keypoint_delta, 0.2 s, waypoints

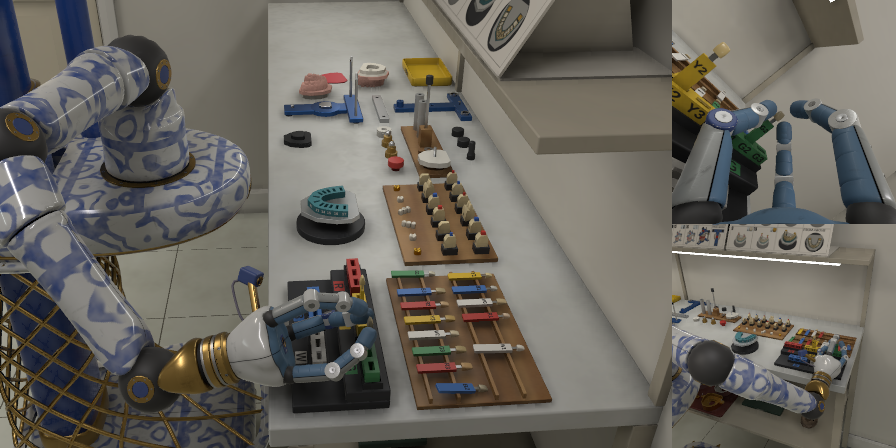R 29 499 621, 95 -32 3, -11 -41 -90, 18, tips 0 -17 147, 14 8 146, -15 9 147. Base. Camera 596, 0 52 86, 100 0 0

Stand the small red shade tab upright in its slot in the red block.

R497484500500503504499500496t500500500i500500500m500500500 B500500500
